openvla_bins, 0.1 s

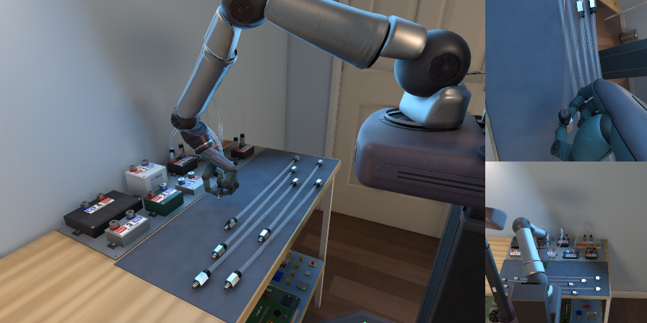R -63 98 816, -10 99 1, 99 10 13, 5, tips 21 31 108, 18 59 108, 7 44 64, -10 41 57, -21 41 52. Base. Camera 451, -3 -91 -40

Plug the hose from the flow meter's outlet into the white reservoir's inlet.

128 128 128 128 128 128 0 128 128 128 128 128 128 128 128 128 128 128 128 127 129 127 128 128 128
